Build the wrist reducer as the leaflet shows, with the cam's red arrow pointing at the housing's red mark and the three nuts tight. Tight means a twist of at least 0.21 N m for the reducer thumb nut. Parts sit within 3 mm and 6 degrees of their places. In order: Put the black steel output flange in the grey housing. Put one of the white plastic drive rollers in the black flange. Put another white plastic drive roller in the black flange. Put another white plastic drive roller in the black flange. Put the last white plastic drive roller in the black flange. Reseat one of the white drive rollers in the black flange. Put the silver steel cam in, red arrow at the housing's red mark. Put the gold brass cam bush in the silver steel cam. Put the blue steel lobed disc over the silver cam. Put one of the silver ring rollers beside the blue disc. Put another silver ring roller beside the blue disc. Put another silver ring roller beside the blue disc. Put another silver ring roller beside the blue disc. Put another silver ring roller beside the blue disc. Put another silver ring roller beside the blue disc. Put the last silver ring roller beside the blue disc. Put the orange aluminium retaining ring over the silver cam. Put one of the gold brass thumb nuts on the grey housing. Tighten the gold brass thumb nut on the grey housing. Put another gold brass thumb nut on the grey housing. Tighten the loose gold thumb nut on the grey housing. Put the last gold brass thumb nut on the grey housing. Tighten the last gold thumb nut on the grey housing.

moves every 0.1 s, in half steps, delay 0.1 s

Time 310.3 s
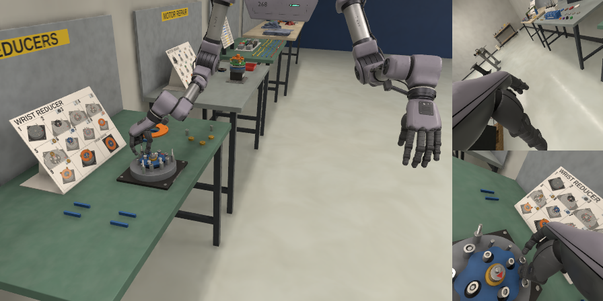C527 R420650540497600497404496474014t515525624i522564626m505545563r488542556l472540551e481580618 L623596446500600500524500597096t515512623i526395624m505394625r484394622l460398603e632566548

R555472477503502497500m500500506r500499505l501498505
R551494478503502497500t500501500m500500506r500499506l500499505
R534508486m500500505r500499505
R516514492502500499500m500499504l500500503
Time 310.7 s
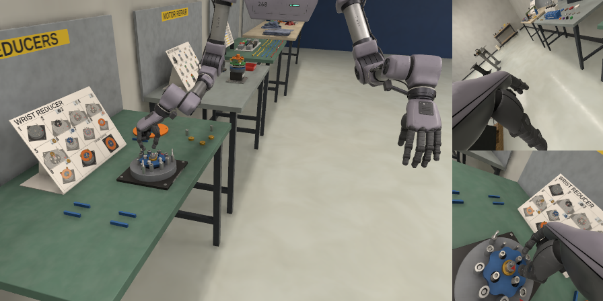C527 R431644536499600499403499475012t515528624i522565626m505544571r489540563l473537557e489581615 L623596446500600500524500597096t515512623i526395624m505394625r484394622l460398603e632566548

R505510497r500500502
Rm500500501
hold
hold
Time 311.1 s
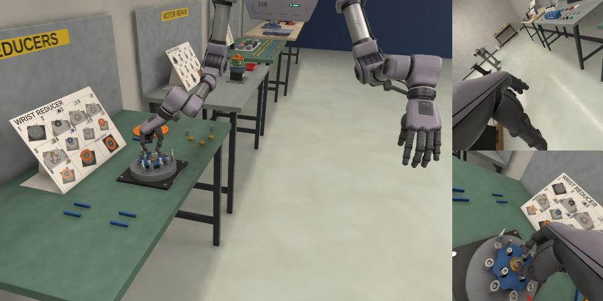C527 R432646535500600500403500475012t515528624i522565626m505543574r489540566l473537560e490581614 L623596446500600500524500597096t515512623i526395624m505394625r484394622l460398603e632566548

R505490520500502500500
R510480542
R518486570500504500500
R521496588500504500500
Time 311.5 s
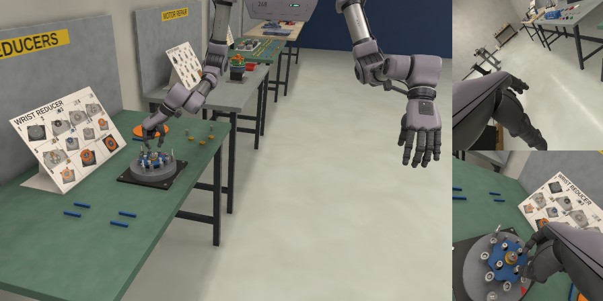C527 R434643544500600500403500477012t515528624i522565626m505544574r489540566l473537560e491581624 L623596446500600500524500597096t515512623i526395624m505394625r484394622l460398603e632566548

R525502599500506500500
R526504601500506500500
R525508599500504500500
R525510599500504498500
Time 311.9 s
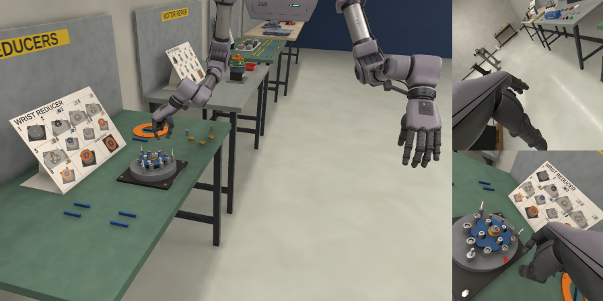C527 R440644565499600500402499480012t515528624i522565626m505544574r489540566l473537560e495578644 L623596446500600500524500597096t515512623i526395624m505394625r484394622l460398603e632566548

R527510599500506498500
R525510597500506500500
R526512601500506500500
R525514599500504500500
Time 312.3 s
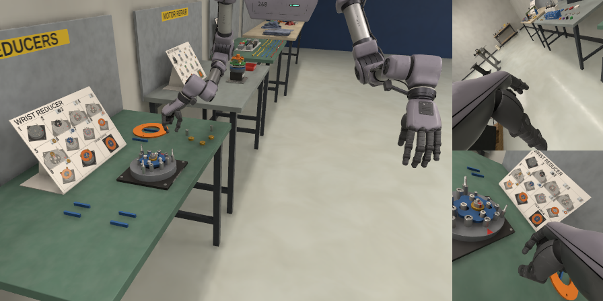C527 R446646587500600500401500485012t515528624i522565626m505544574r489540566l473537560e499570663 L623596446500600500524500597096t515512623i526395624m505394625r484394622l460398603e632566548

R525516599500504500500
R525516597500506500500
R525518597
R524520595500504500500
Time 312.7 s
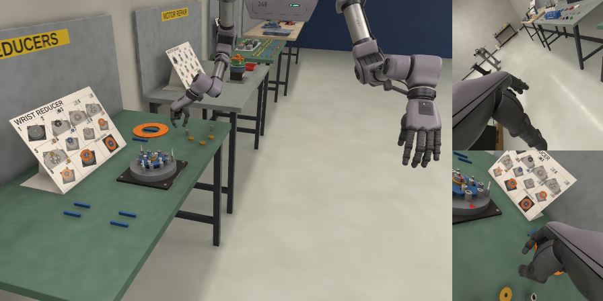C527 R451649609500600500401500488012t515528624i522565626m505544574r489540566l473537560e502560677 L623596446500600500524500597096t515512623i526395624m505394625r484394622l460398603e632566548

R523522590500506500500
R521524580
R514524551
R506522526500502498500
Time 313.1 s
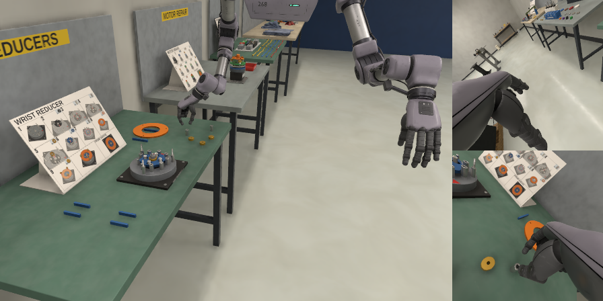C527 R455654625500600500400500490012t515528624i522565626m505544574r489540566l473537560e503553684 L623596447500600500524500597096t515512623i526395624m505394625r484394622l460398603e632566548

R500512506
R500504502500500500500
hold
hold
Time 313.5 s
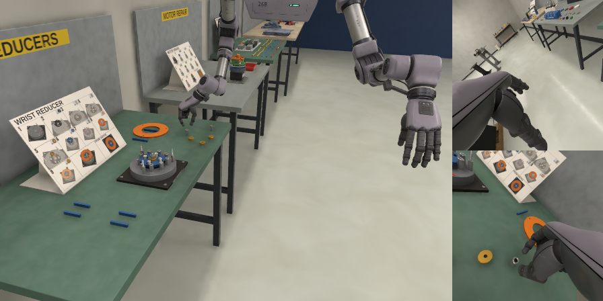C527 R456656627500600500400500491012t515528624i522565626m505544574r489540566l473537560e503553684 L623596446500600500524500597096t515512623i526395624m505394625r484394622l460398603e632566548

R498516491
R497530487
R499534489
R499530498
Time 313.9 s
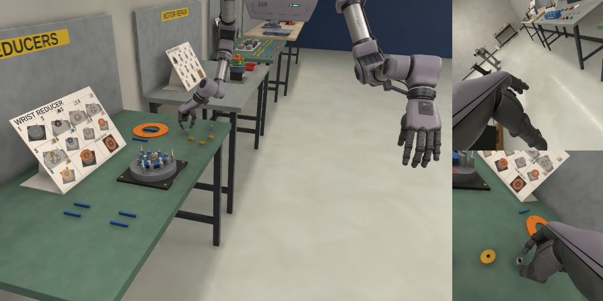C527 R455661625500600500400500491012t515528624i522565626m505544574r489540566l473537560e503557681 L623596446500600500524500597096t515512623i526395624m505394625r484394622l460398603e632566548

R500518500
hold
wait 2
Rt501503500i500496500
Rt500505500i499494500
